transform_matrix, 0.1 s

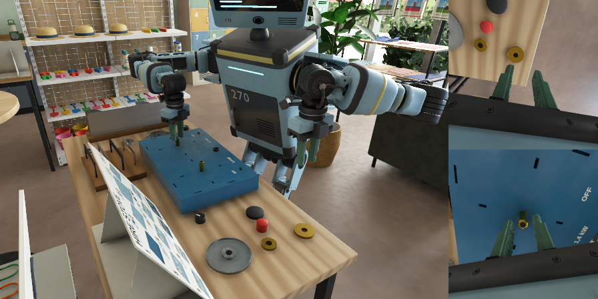R 356 -152 104, 0 0 -100, -98 -19 0, 30. L 342 401 214, -1 1 -100, -96 28 1, 30. Base. Camera 1009 751 614, -63 -62 -46, -70 71 0
right matrix: 0.186 -0.982 0.004 0.356 -0.982 -0.186 -0.002 -0.152 0.003 -0.004 -1.000 0.104; gripper: 0.030
left matrix: -0.278 -0.961 -0.007 0.342 -0.961 0.278 0.012 0.401 -0.009 0.010 -1.000 0.214; gripper: 0.030
base: 0.000 0.000 0.000

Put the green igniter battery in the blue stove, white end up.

right matrix: 0.260 -0.966 0.005 0.362 -0.966 -0.260 -0.001 -0.135 0.002 -0.004 -1.000 0.126
left matrix: -0.278 -0.961 -0.007 0.342 -0.961 0.278 0.012 0.402 -0.009 0.010 -1.000 0.214
